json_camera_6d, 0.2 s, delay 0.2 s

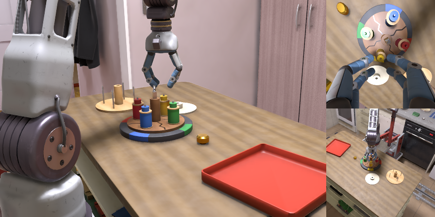R 0 -79 1078, 4 95 30, -99 -1 15, 28, tips 18 -22 147, 18 22 146, -18 22 147, -18 -22 147. Base. Camera 373, -4 -95 -30
{"arm": {"position": [0.000, -0.079, 1.078], "rotation": [-0.149, 0.306, -0.940, -0.988, -0.012, 0.153], "gripper": 0.028, "thumb": [0.018, -0.022, 0.147], "index": [0.018, 0.022, 0.146], "middle": [-0.018, 0.022, 0.147], "ring": [-0.018, -0.022, 0.147]}, "base": [0.000, 0.000, 0.000]}

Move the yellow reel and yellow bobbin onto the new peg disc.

{"arm": {"position": [0.002, -0.031, 1.094], "rotation": [-0.149, 0.306, -0.940, -0.988, -0.012, 0.153], "gripper": 0.027, "thumb": [0.018, -0.021, 0.147], "index": [0.018, 0.022, 0.146], "middle": [-0.018, 0.021, 0.147], "ring": [-0.018, -0.022, 0.147]}, "base": [0.000, 0.000, 0.000]}
